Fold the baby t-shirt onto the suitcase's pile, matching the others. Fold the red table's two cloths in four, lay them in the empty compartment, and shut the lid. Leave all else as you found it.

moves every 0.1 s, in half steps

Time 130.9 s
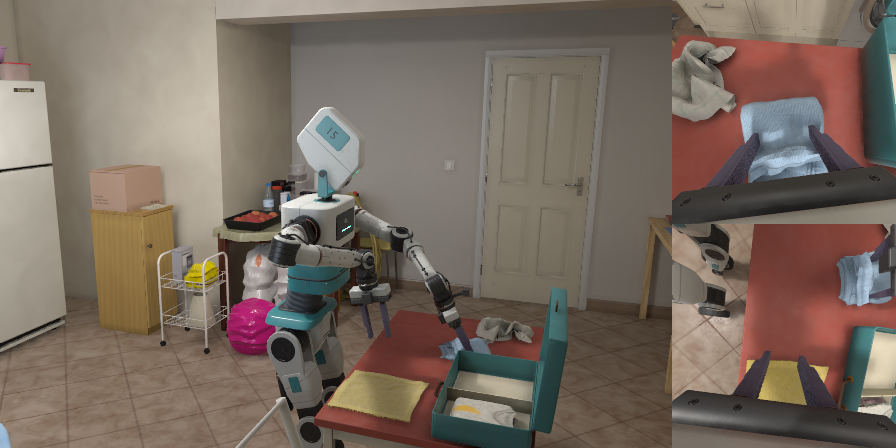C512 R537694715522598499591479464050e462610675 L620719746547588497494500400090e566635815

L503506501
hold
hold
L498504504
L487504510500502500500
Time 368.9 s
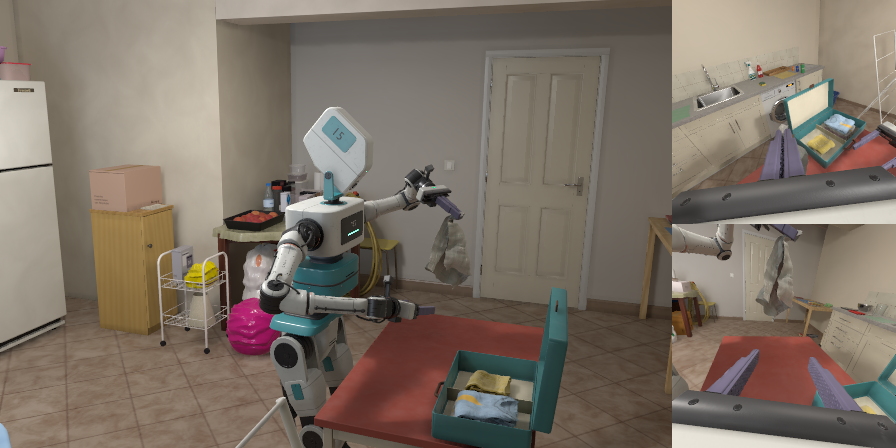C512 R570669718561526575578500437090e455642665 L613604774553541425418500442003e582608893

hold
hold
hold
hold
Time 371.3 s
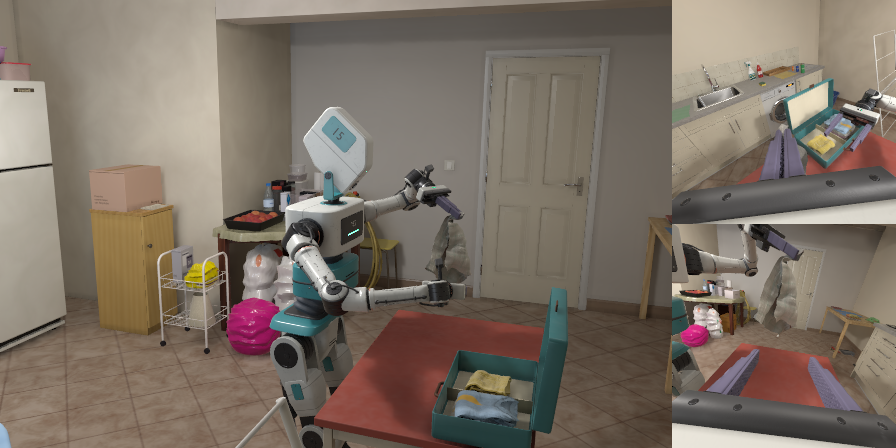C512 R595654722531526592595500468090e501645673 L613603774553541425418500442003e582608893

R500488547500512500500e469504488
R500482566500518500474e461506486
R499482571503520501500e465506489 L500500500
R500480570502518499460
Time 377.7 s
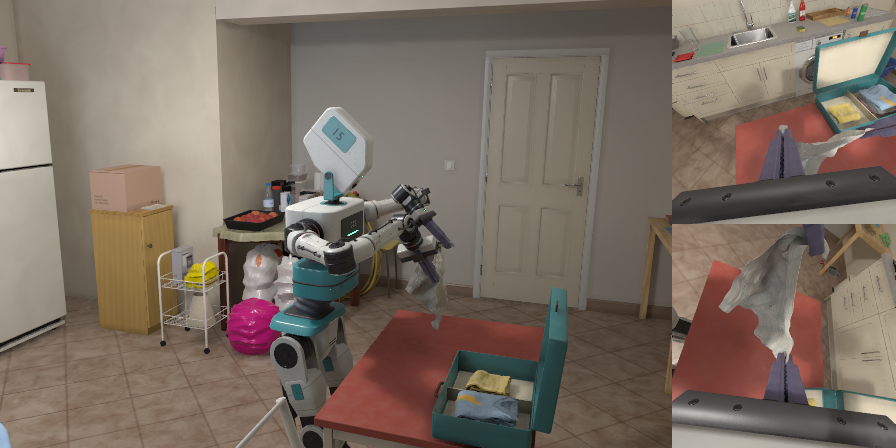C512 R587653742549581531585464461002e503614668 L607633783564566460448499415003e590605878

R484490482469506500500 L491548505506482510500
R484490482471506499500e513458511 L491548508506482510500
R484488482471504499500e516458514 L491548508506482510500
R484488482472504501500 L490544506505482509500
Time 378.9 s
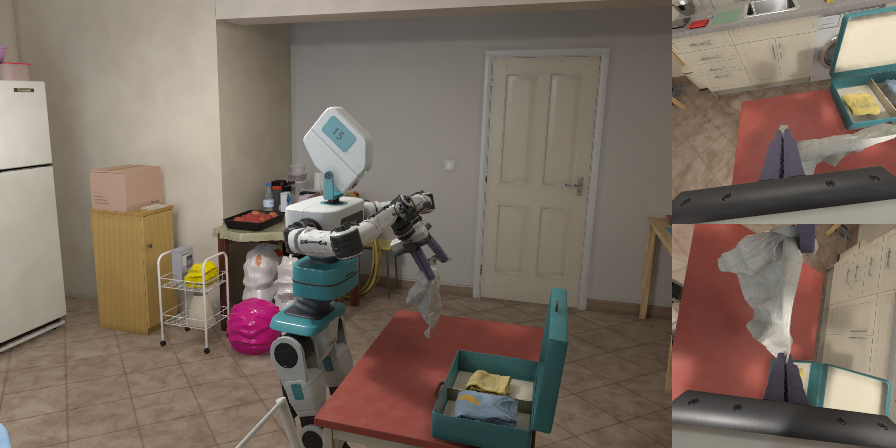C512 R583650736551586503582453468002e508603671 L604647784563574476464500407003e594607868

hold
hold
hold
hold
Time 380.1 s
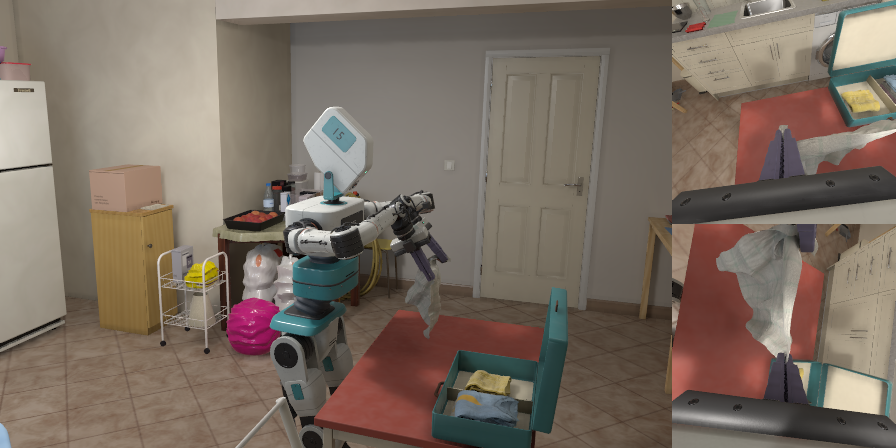C512 R582650736550586503583453468002e508603672 L604647784562574475459504409003e594607868

R497500499 L498504504518528496500
R497502499497500499500 L499504505520528495500e494490520
L499504505520528495500
R498502497498500501500 L497504507520528495500
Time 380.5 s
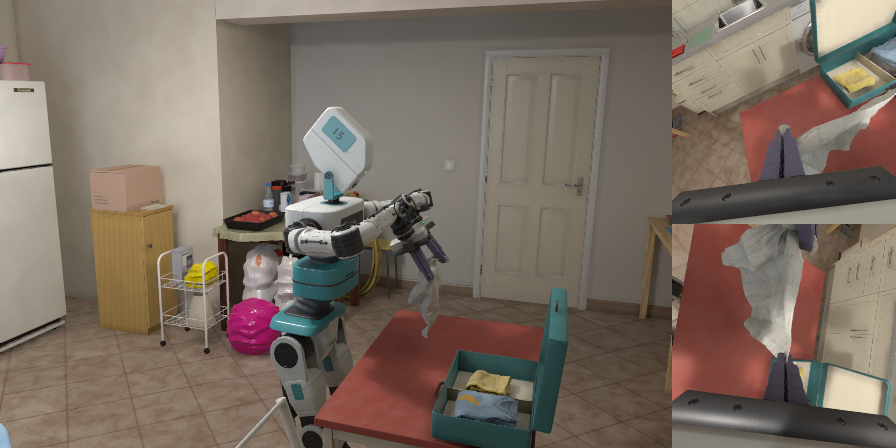C512 R582650736550586502582453469002e508602672 L603648785560576473441519422003e593606872

L497504507520528495500
R498502497498502501500 L497506507520526495490
R497502495 L497506507520526495500
R497502495 L498504508520528495500
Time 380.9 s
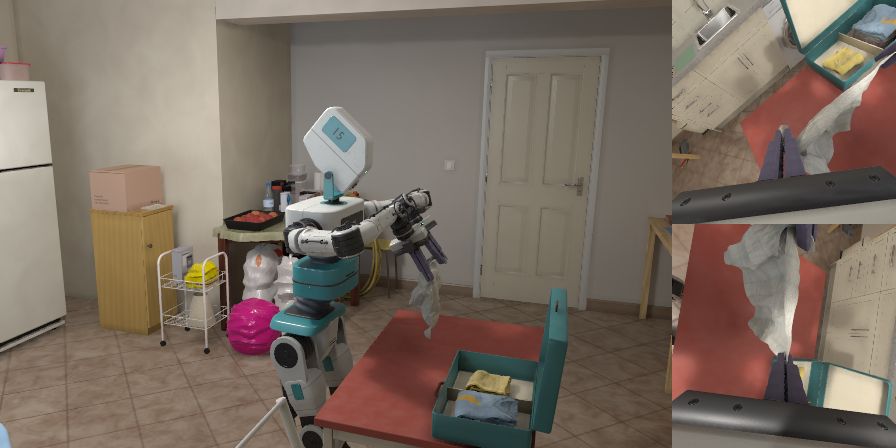C512 R582651736550587501583453469002e509602672 L602649786557577471427531439003e592605874

R497502495498502501500 L499504510520528495500
R496502493 L500506512520528495500
R497502490 L500506512520530495500
R495502489 L500506512521530496500
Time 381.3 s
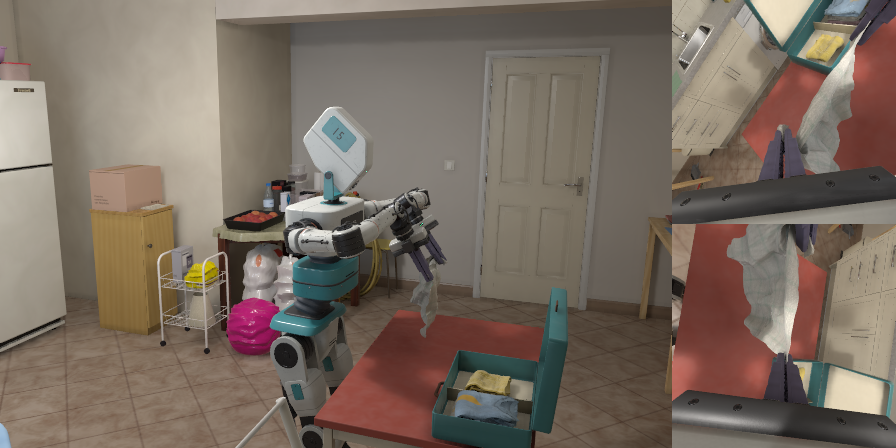C512 R581651737550587501583453469002e509602672 L601650786553579469417540461004e591605877

R495504489 L500504512520530497500
R496504486497502502500 L503504512520530497500
R496504486 L502506515521528496500
R495504484 L503506517521528496500
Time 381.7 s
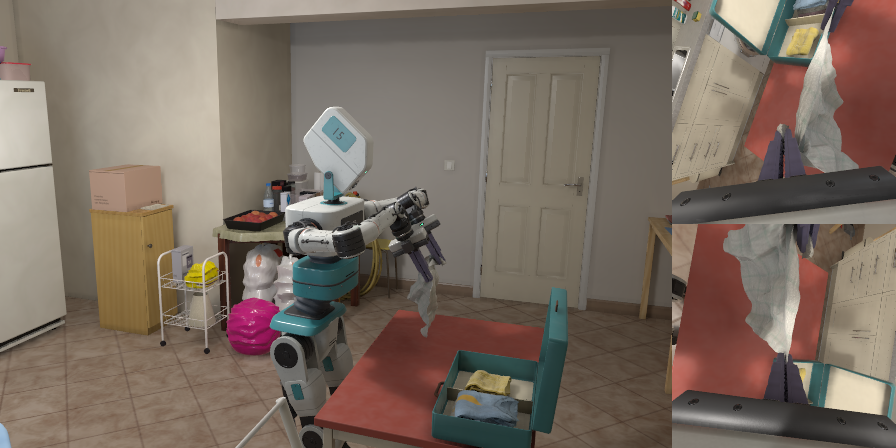C512 R581652737549587501583454470002e510602672 L601651786547582467412545486004e590606879

R494504483 L501508518522530498500e491492520
R496504482499504503500 L503508520522530498500
R495504480 L504506521524530497500
R494504478497504502500 L504506521524530497500
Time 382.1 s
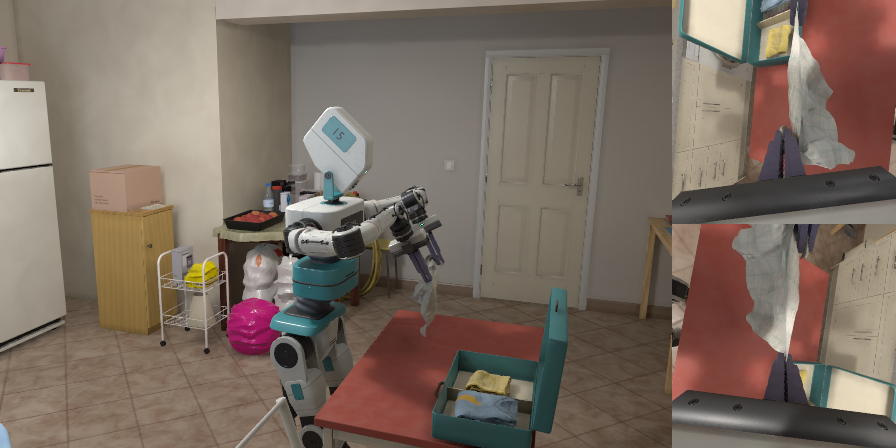C512 R580652738549587503584454470002e509603672 L600651786541585467412547512004e589604881

R494504478 L504508521522530498500
R494504475 L506508525521528496500
R496504474 L507506524517516497500
L506504522511504498500
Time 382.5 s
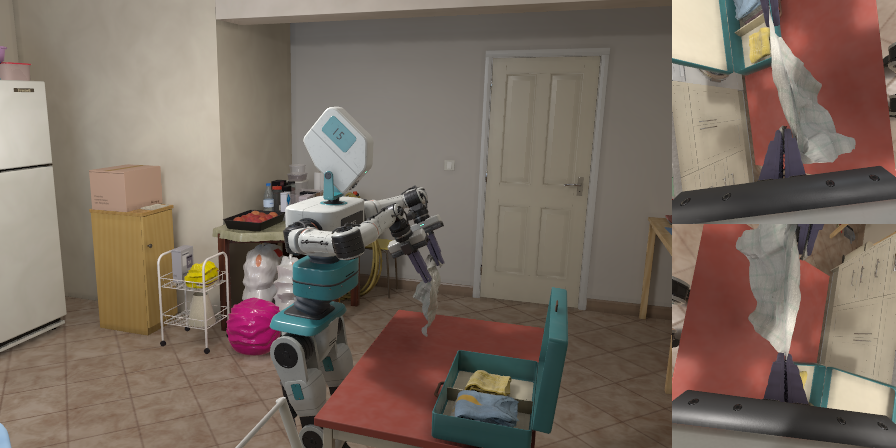C512 R580653739549587504584454470002e509603672 L599652787537587468416546530004e589604881

hold
hold
hold
hold
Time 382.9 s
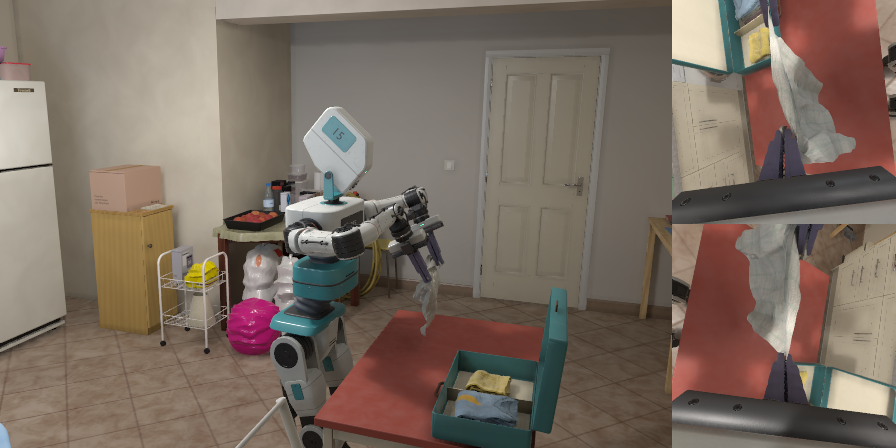C512 R580653739549587504584454470002e509603672 L599652787537587468416546530004e589604881

hold
R499502479 L505504516
R501502486 L503504510
R502502492 L502502503
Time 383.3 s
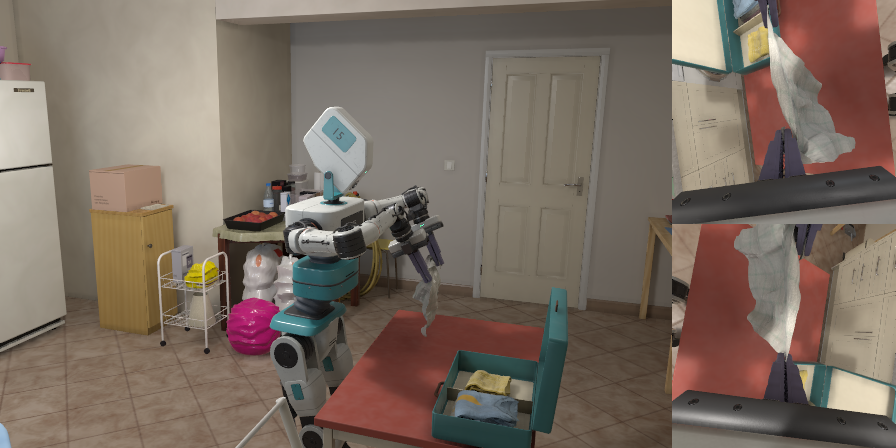C512 R581653739548587502584455469002e510603673 L599652786537588470416546530004e589604880

R502502496 L500502500
hold
hold
L500500504
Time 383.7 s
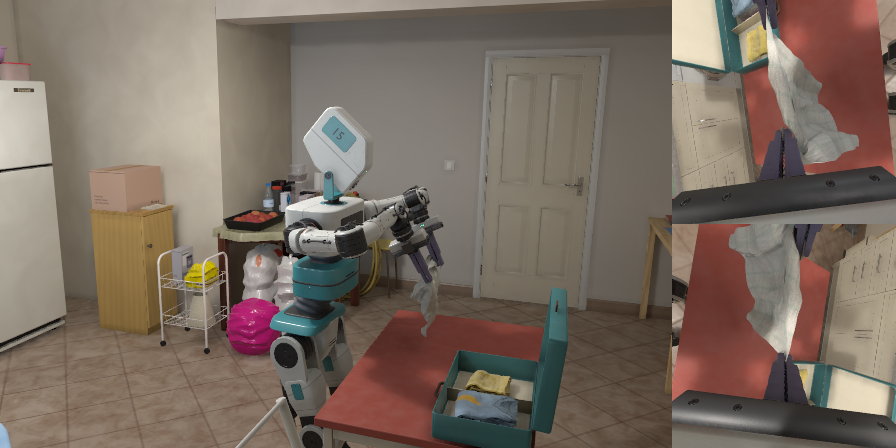C512 R581653739548588501583454469002e511603674 L599652786537588471417546531004e590604878

hold
hold
hold
hold
R498502497499502503500 L499502505501498502500
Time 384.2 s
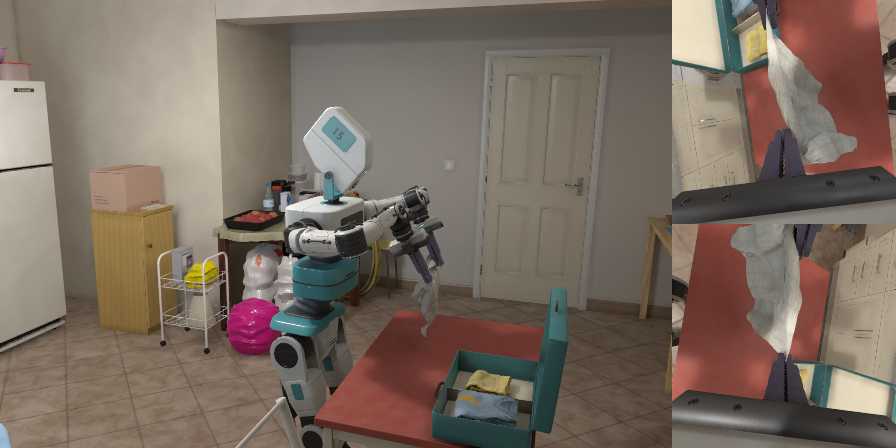C512 R581653739548588501583454469002e511603674 L599652786537588471417546531004e590604878

R483512506501502509500 L482512516502490511500
R465522516505502516500 L465524526500482519500
R457526522507502519500 L457528529499476522500
R455526523505502520500 L457530529500474523500
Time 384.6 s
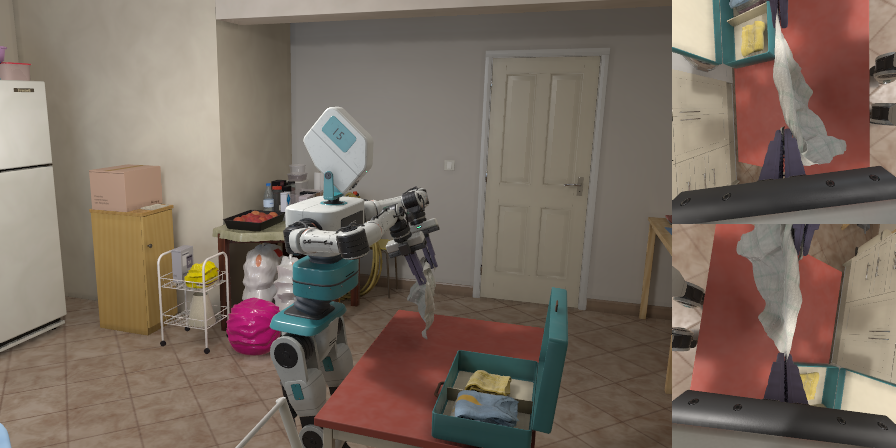C512 R576656742541591503587462467002e513604674 L594656789532591473410538522004e590605879

R461528521504502518500 L463530527501476521500
R470530520504500514500 L473530526500478516500
R476530519505500511500 L477530523499478514500
R480530517505500511500 L480530521498478513500
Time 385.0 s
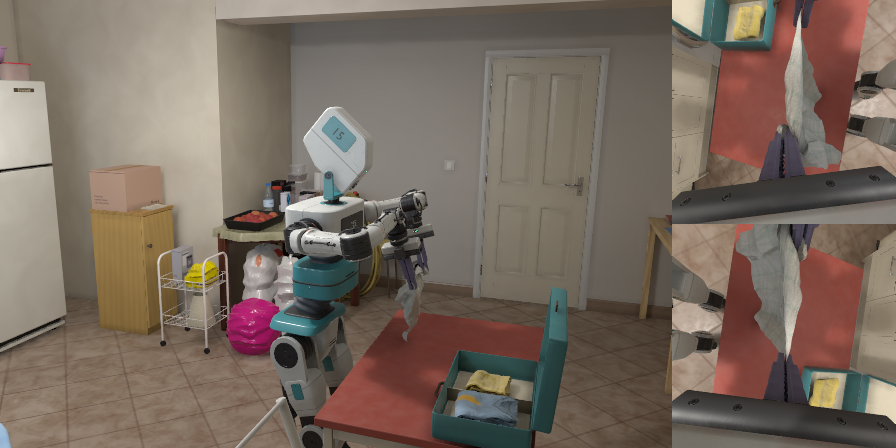C512 R568663747530595507590474465002e515606676 L586663795523595478403524504003e589608882

R491532508503500510500 L493532511501486509500
R506534499501500506500e504512502 L508534502501494506500e500510504
R515534493501500506500 L516534495501498506500e501510502
R518536491 L520534495502500503500e503512493
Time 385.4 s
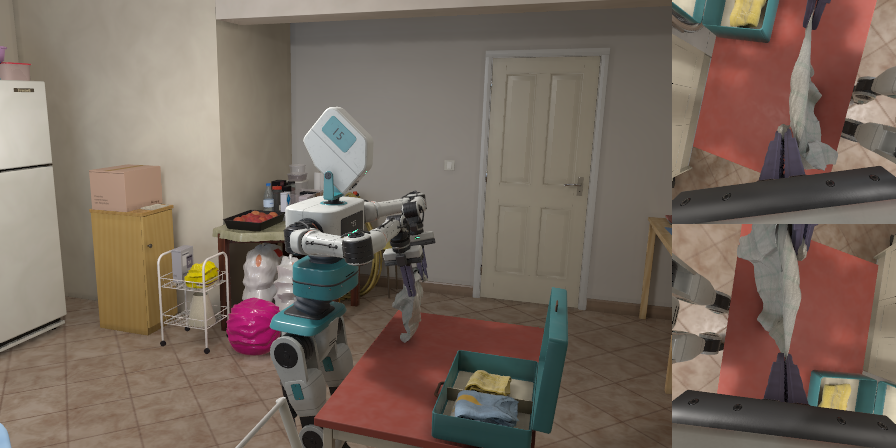C512 R569670748524597509592480465002e517609676 L587670795518596479402518498003e588610883

R532538487502500503500 L531536490502500503500
R547540481500500504500 L546540484502500503500
R552540478500500504500 L554542481503500505500
R554540477502500503500 L557540482
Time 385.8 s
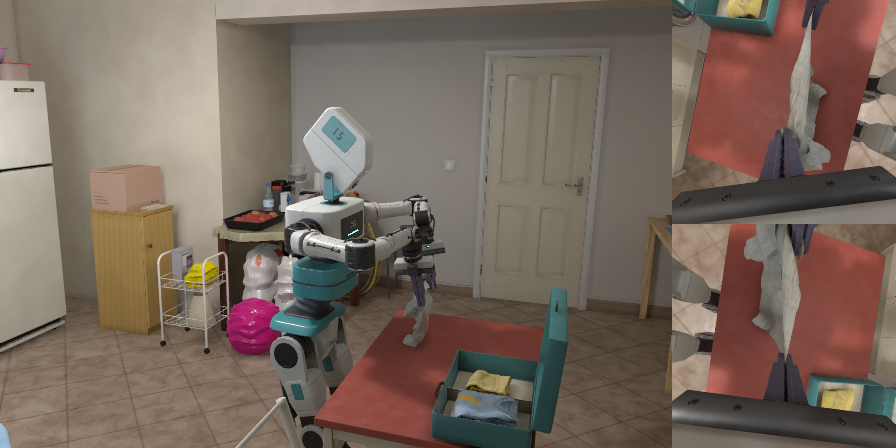C512 R578678745521597510592484465002e519614678 L595678792515597481401515498003e590614880

R560542475 L560540480
R568544473 L565542477500500500500
R571544471 L572544475
R568544470e523516523 L572544475e511516468
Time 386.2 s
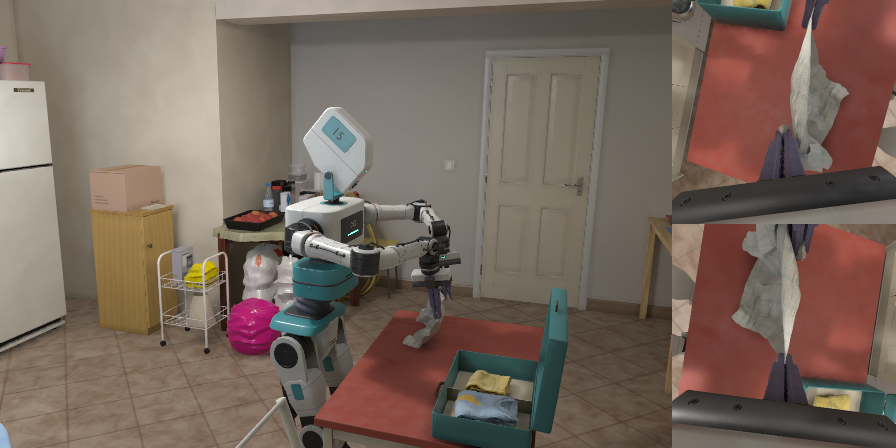C512 R592687740520597511593485465002e523620682 L609687787514597481401514499003e593618874

R562540474498502497500 L564538478498498497500e509508473
R555534476497502495500 L557534482e507512477
R554530477497500495500 L555530483499500494500e506518475
R554530477497500495500 L554530481499500494500e506514475
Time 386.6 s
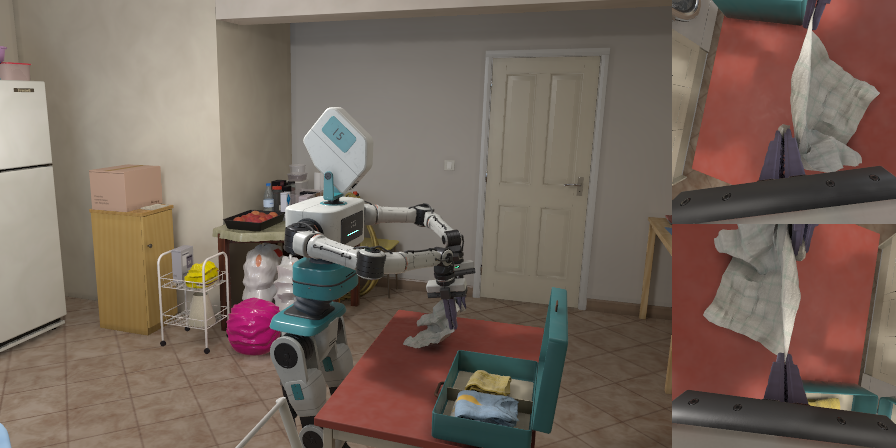C512 R604695735522597510592483465002e527623687 L622695782516597481401516499003e595621868

R548526478497500495500 L548526483499498494500
R541518479497500495500 L543518486499498494500
R539514483499500494500 L539514488499500494500
R535516484 L536514490
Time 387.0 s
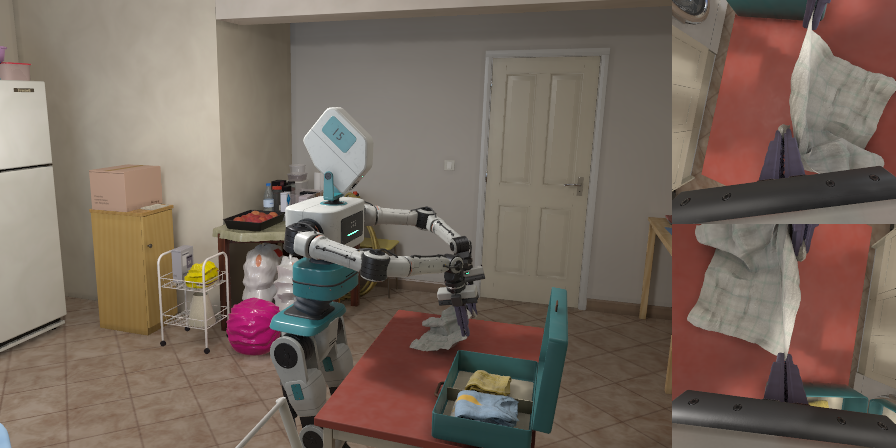C512 R613699731525597509592480465002e531626691 L631699778519596480402519498003e596624863

R522510489498502497500 L523510495499500498500
hold
R500500496 L501500502
hold
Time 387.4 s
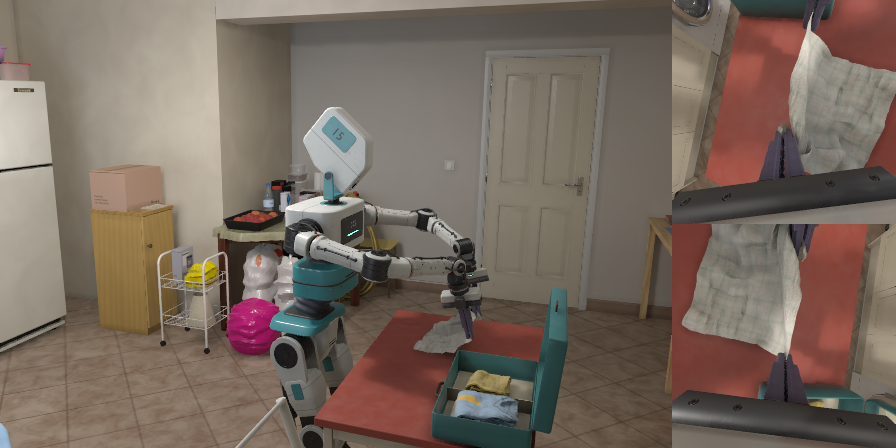C512 R617701730527596508591478465002e531627692 L634700777520596479402520498003e596624862

hold
hold
R502502496 L504504502502500499500
R516516495 L517516501502510496500
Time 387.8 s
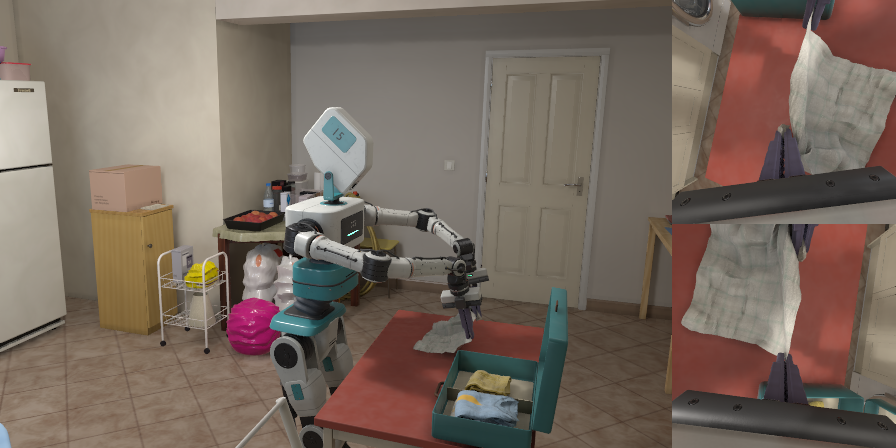C512 R617701730527596508591478465002e531627693 L634701777520596479402520498003e596624861

R530530496499500498500 L532530499504520495500
R535538495 L541538498504524495500
R535538495498500497500 L541538498506526494500
R529536494 L534536498506528494500
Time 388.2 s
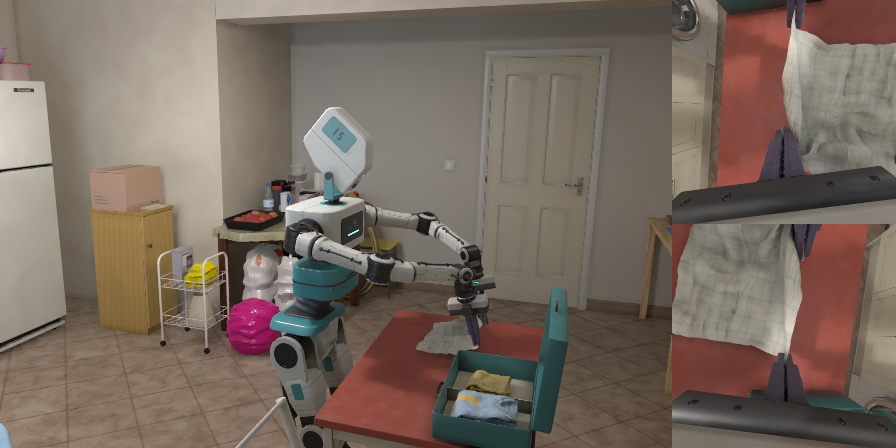C512 R623707730527596508591477465002e535631700 L641707776520595478404523513003e596628857

R525532494 L526534501507530496500
R522532494 L525534503510532497500
R519532493 L524532504510534497500
R514528492 L516528504507530496500
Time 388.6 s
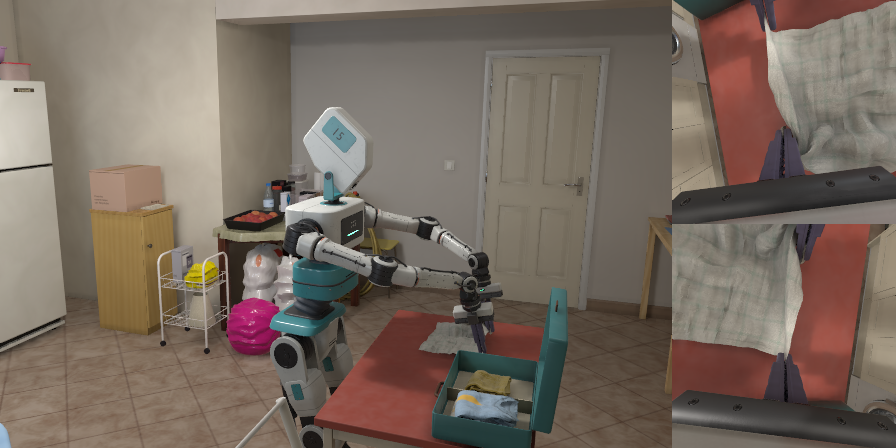C512 R629715730528596508591476466002e538635708 L647715775517596479412524540003e596632851

R508526490 L512522504507524496500
R508524490 L510518505508522498500
R507522489498502501510 L509518506506520499510
R504514488498502501507 L508512509503514498506
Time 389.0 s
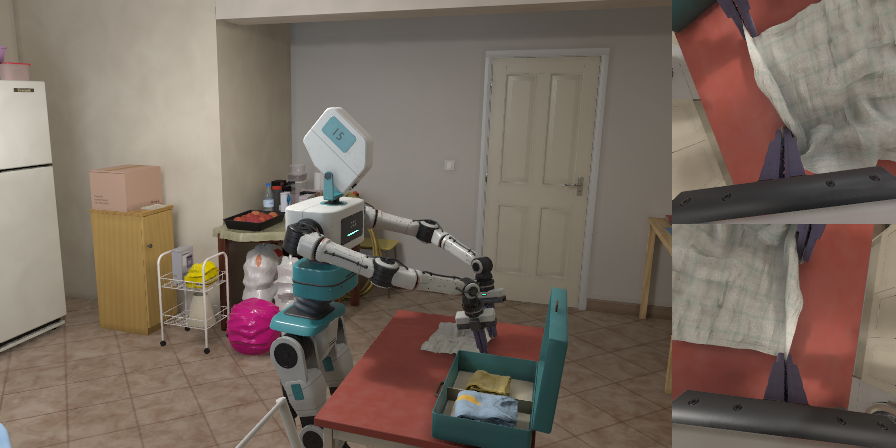C512 R631720730528596509591476466002e540638713 L649719775515597479420524555003e596634847

R502506487497500499514 L507506512503504498513e500496500
R501502486 L508502514e502494499
R501504483 L509504515e501496502
R507502493 L511502514
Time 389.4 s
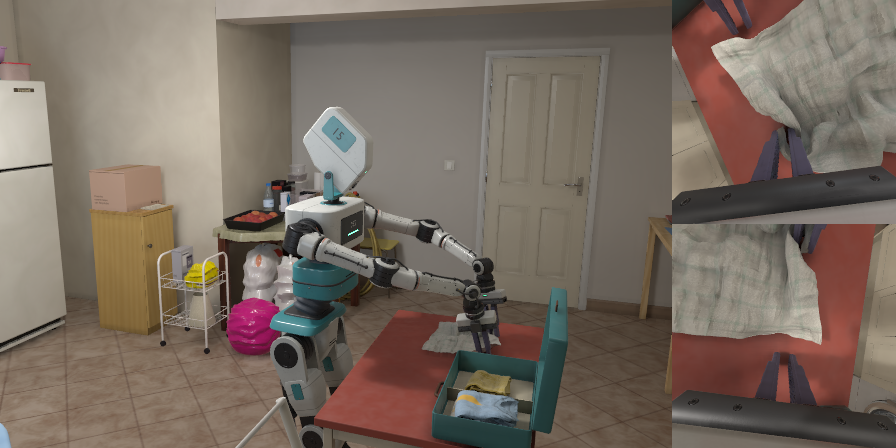C512 R631721728528596507591476466016e540638714 L651720777516597480421524557016e596633847

R511498495499500498500 L519500519502500499500
R513498494498500497500 L520500521503500498500
R512498493500500496500 L519502519505500497500
R511500491500500496500 L520502521505498497500
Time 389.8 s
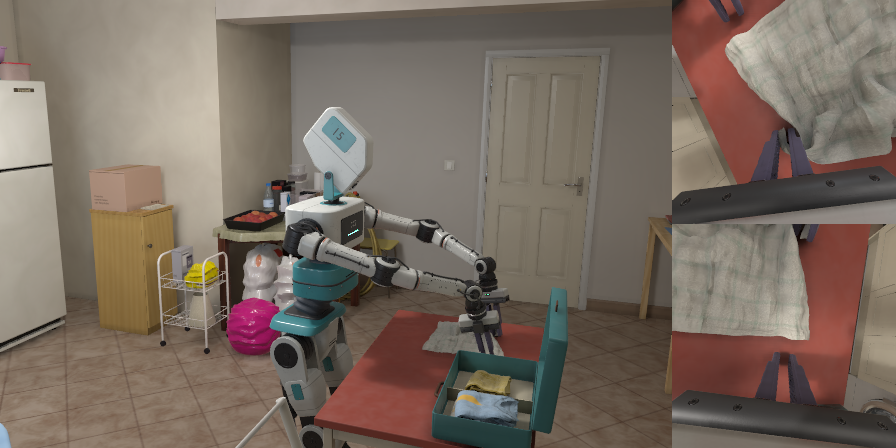C512 R634720727530595507590474466016e541638717 L655720781517597483422524557016e596633847

R511500491498500497503 L520500521503498498503
R512498493498500497500 L520500521503498498500
R512494493500502496513 L518498522503498498513
R505480492504504495500 L512482523497496502500
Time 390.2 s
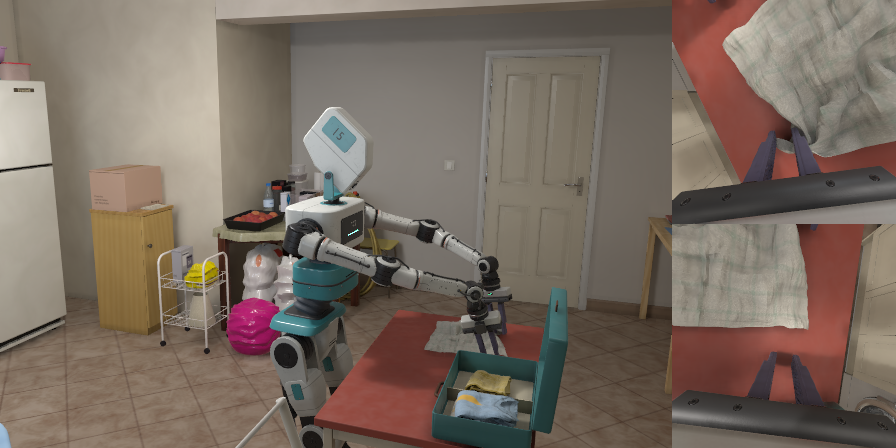C512 R636720725532594506590471466028e541638718 L659720785518597485421524557028e596633847

R497462495507504496511 L508466528489494505511
R493454497510506497500e481476439 L503460528485494507500
R487452501512506497513 L499458529486492508512
R466452509513504502500 L475452525487492513500
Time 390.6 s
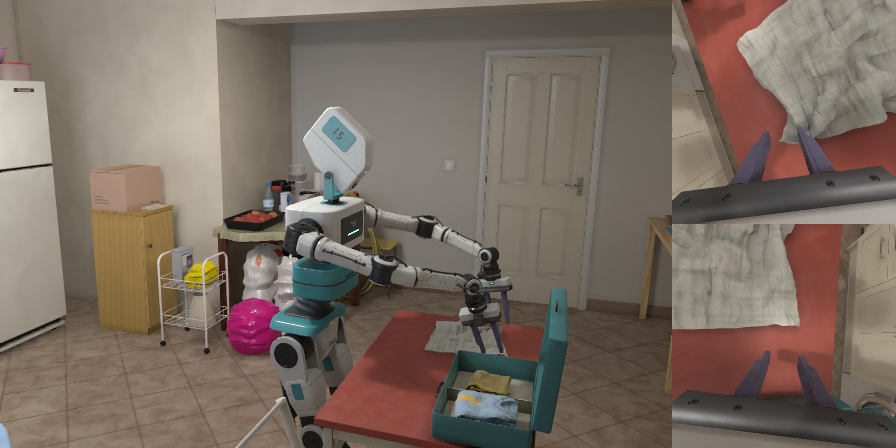C512 R635711724536593511587471460053e537634705 L660712792515596477417525550052e596630857

R443450521515500505512 L450446521488492514513
R433446529516500507500 L438444521487492517500e488474568
R432446530516500507513 L434446522487492517513
R432446530517498508500 L434446522487492517500
